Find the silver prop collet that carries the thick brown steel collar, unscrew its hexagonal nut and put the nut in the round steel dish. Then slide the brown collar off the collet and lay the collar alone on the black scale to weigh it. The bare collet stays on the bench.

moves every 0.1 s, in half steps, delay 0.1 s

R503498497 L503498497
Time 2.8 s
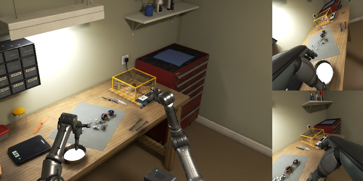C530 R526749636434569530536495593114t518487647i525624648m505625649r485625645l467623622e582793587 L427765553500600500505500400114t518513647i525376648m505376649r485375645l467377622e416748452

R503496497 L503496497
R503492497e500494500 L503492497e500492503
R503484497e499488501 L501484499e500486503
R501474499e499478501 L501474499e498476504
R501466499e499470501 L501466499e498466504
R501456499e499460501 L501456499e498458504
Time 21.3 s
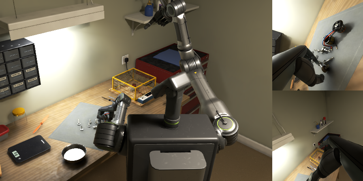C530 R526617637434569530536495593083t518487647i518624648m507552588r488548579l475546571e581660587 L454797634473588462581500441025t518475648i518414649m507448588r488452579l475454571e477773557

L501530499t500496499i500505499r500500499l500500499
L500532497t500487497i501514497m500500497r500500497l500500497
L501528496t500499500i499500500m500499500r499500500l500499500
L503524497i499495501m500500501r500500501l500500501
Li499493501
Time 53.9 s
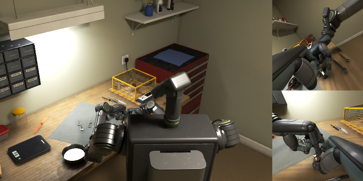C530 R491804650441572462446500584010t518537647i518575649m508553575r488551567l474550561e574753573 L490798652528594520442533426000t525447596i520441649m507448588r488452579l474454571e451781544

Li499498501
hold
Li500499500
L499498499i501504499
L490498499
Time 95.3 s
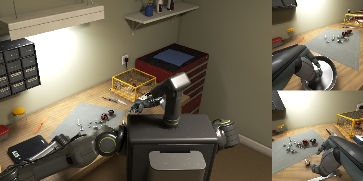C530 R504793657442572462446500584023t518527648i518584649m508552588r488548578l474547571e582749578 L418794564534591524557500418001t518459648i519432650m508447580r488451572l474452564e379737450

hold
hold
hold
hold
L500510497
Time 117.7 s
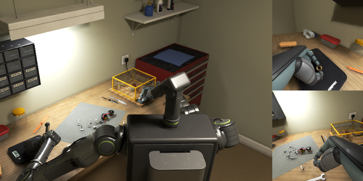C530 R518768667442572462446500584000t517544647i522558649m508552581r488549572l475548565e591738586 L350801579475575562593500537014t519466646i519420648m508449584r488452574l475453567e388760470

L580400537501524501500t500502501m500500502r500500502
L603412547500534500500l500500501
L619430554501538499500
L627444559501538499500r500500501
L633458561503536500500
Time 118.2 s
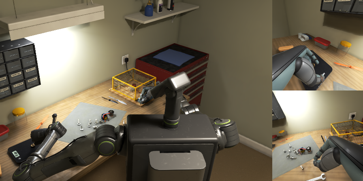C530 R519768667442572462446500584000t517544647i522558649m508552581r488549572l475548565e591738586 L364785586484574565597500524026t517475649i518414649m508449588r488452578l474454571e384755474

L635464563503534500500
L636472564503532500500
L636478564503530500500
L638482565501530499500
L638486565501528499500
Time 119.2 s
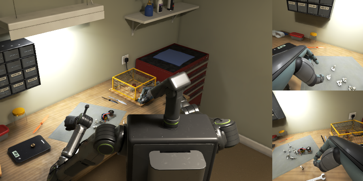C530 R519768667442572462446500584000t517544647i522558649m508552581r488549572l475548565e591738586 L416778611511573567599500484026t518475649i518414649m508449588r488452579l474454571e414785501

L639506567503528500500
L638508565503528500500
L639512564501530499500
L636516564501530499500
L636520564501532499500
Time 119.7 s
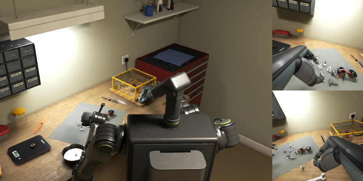C530 R519768667442572462446500584000t517544647i522558649m508552581r488549572l475548565e591738586 L443780624523573565594500466026t518475649i518414649m508449588r488452579l474454571e441795513

L636526564503534500500
L635532563504536498500
L632538563504540498500
L620552558504542498500
L604566552504542498500
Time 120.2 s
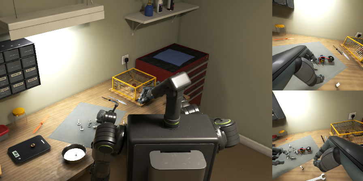C530 R519768667442572462446500584000t517544647i522558649m508552581r488549572l475548565e591738586 L469785636538572558584500446026t518475649i518414649m508449588r488452579l474454571e464798520

L577564537503534500500t500499499
L546546520501522499500
L522522509
L507508501501504499500
hold
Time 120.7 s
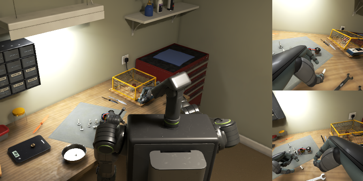C530 R519768667441572462446500584000t517544647i522558649m508552581r488549572l475548565e591738586 L484795643549571550572500430025t518474648i518414649m508449588r488452579l474454571e470798520

hold
hold
L509510505t500498500i500503500
L516522515t500494500i500507500
L522530520t500491500i500510500
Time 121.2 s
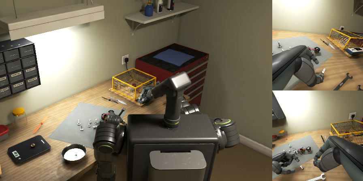C530 R519768667441572462446500584000t517544647i522558649m508552581r488549572l475548565e591738586 L484796643550571550571500430025t518474648i518414649m508449588r488452579l474454571e470798520

Rt500504499 L522530520t500498500i500503499l501500499
L521526519t501494499i501507498m500499498r500500497l501499497
L518520513t500500501i500502500m500499501r500501500l501500500
L515514511t500498501i499501501m500500501r500500501l500500501
L510510507t500501500i499498501
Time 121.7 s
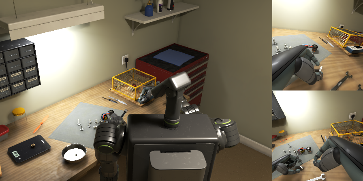C530 R519768667441572462446500584000t517545647i522559649m508552581r488549572l475548565e591738586 L488801647550571550571500430011t518465647i519425648m508448587r488452577l475453569e474798521

L507504504t500493499i500505499m500500499r500499499l500500499
Lt500499500i500501500m499500500r499500500l501500500
Rt500503499 Lr500500501l500500501
Lm500500501r500500501l500500501
hold
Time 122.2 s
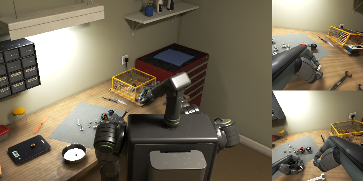C530 R519768667441572462446500584000t517545647i522559649m508552581r488549572l475548565e591738586 L489803648550571550571500430010t518465648i518425649m508448588r488452579l475454571e476798522

hold
Lt500496500i500503500
Lt500494500i500505500
Lt500494500
Lt500495500i501505500
Lt500495500i501505500
Lt500495500i501505500
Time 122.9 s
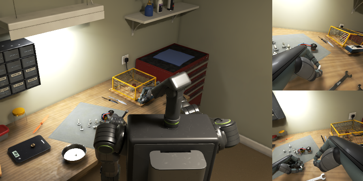C530 R519768667441572462446500584000t517545647i522559649m508552581r488549572l475548565e591738586 L489803648550571550571500430000t518457648i519431649m508448589r488452579l475454571e476798522

Lt500495500i500505500
Lt500497499i500503499r500500499
Lt500494497i501507497m500500497r500500497l500500497
Lt500493497m500500496r500500496l501500497
Lt500492498i501508498m500500496l501499497
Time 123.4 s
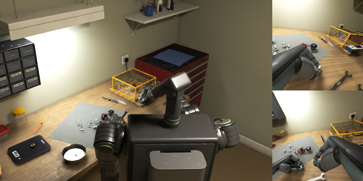C530 R519768667441572462446500584000t517545647i522559649m508552581r488549572l475548565e591738586 L489803648549571550571500430000t518455648i519433649m508448588r488452578l474454570e476798522

Lt501492498m500500496r500500497l501499497
Lm500500496r500500497l501499497
hold
Lm500500496r500499497l500500497
hold
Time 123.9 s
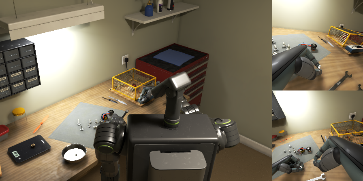C530 R519768667441572462446500584000t517545647i522559649m508552581r488549572l475548565e591738586 L489803648549571550571500430000t518455648i519434650m508448581r488452573l475452565e476798522

Lm500500497r500499497l500499498
L496488496497500503500
L488466492490500508500m500499498r499499498l500499499
L480452490481498515500
L474450487473496524500
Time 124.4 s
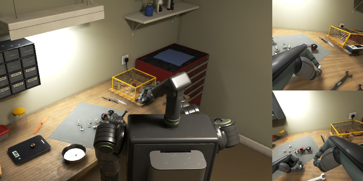C530 R519768667441572462446500584000t517545647i522559649m508552581r488549572l475548565e591738586 L488801648548573549571500430000t518455648i519434650m508447577r488451569l474451562e475798522

L470458486465496530500
L467468483461496534500
L464472481458496535500
L459478479458494535500
L456482477458494535500
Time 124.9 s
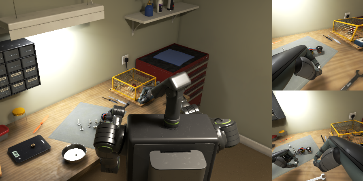C530 R519768667441572462446500584000t517545647i522559649m508552581r488549572l475548565e591738586 L482796645533588534573499432000t518455648i519434650m508447577r488450569l474451562e474792534

L454486477458494535500
L454492477456496536500
L454496477456496536500
L455500478456496536500
L457504479459494536500
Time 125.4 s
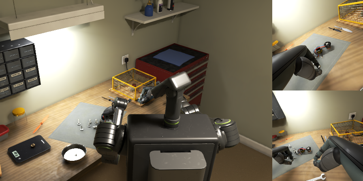C530 R519768667441572462446500584000t517545647i522559649m508552581r488549572l475548565e591738585 L471794639509599506576497435000t518455648i519434650m508447577r488450569l474451562e475785544

L459508479459494536500
L462510482459494536500
L468514485458494535500
L474516487458496535500
L481522491458496535500
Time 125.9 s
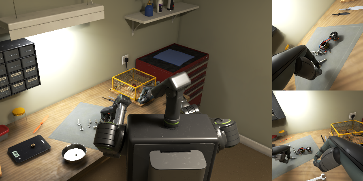C530 R519768667441572462446500584000t517545647i522559649m508552581r488549572l475548565e591739585 L463796635489598482579498439000t518455648i519434650m508447577r488450569l474451562e477779551

L488524495459496536500
L493520496466496531500
L497512497
hold
L501500496496500504500
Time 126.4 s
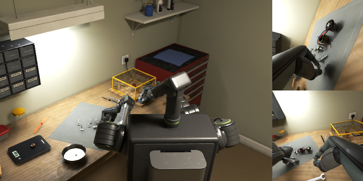C530 R519768667441572462446500584000t517545647i522559649m508552581r488549572l475548565e591739585 L459800633470586458581500441000t518455648i519434650m508447577r488450569l474451562e482773557

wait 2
L501498499
hold
L501502499
L501512499
L500520497
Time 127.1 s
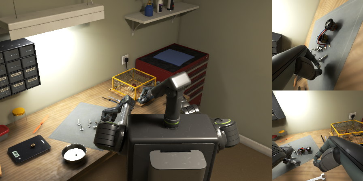C530 R519768667441572462446500584000t517545647i522559649m508552581r488549572l475548565e591739585 L459800633469585457581500441000t518455648i519434650m508447577r488450569l474451562e483773558

L500524497
L500522497
L501516499
L501510499
hold
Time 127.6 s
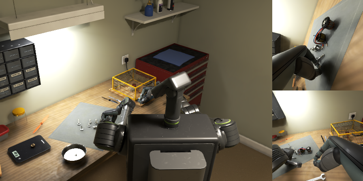C530 R519768667441572462446500584000t517545647i522559649m508552581r488549572l475548565e591739585 L459805633469585457581500441000t518455648i519434650m508447577r488450569l474451562e483774557

hold
hold
hold
Lt501496499i501504499
Lt500499500i500499500
Lt500501500
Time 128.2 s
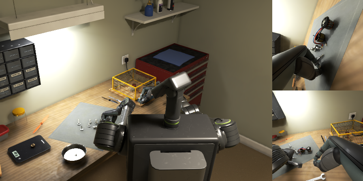C530 R519768667441572462446500584000t517545647i522559649m508552581r488549572l475548565e591738585 L460805633469585457581500441000t518455648i519434650m508447577r488450569l474451562e483773557

Li500499500
Lt500501500i500499500
Li500498500
Lt500504500i499493500m500500501r500500501
Lt501509499i499489499m500501506r500502503l500500503
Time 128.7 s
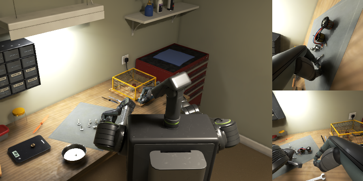C530 R519768667441572462446500584000t517545647i522559649m508552581r488549572l475548565e591738585 L460805633469585457581500441000t517457649i519433649m508447577r488450569l474451562e483773557

Lt501511499i499485499m500500505r501503504l500501504
Lt501513499i499483499m500501507r500501507l500501504
Lt501511500i499487500m500501506l500500503
Lt501509500i500498501r500499504l500500502
L500484497501500499500i500505501m500500503r500500502l500500502
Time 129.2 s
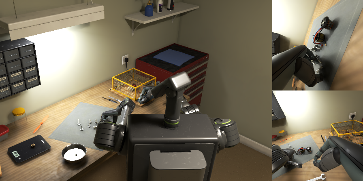C530 R519768667441572462446500584000t517545647i522559649m508552581r488549572l475548565e591739585 L460805634469585457581500441025t517472647i518412648m508448586r488452576l474452567e483774557

L500458497503500497500r500500502
L499436499512500492500t500497501i500499500l501502503
L497426497523500483500i500501500
L497426497533500476500t500496500i500502500
L494430497540500471500i500504500l501500500
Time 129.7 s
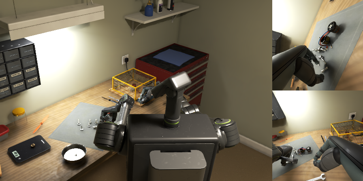C530 R519768667441572462446500584000t517545647i522559649m508552581r488549572l475548565e591739585 L460797634473589463581500441023t518473648i518416649m508448588r488452579l474454571e482774557

L493432499542500471500t500494499i501507499m500500497r500499497l501499497
L493434499542500471500t500501500i500501500m499500500r500499500l500499500
L494436500542500468500t500497500i500503500m499500500r500500499l500500499
L494434503542500468500t499501501i499497501m500500502r500501501l500500502
L494436503542500468500
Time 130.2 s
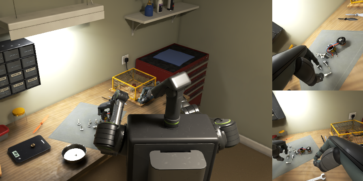C530 R519768667441572462446500584000t517545647i522559649m508552581r488549572l475548565e591738585 L459785635492599490581500441017t518470648i518421649m507448587r488452578l475453570e473777554

L495436506542500468500t500501500r500500501
L496446504537500474500
L497464503525500482500
hold
hold
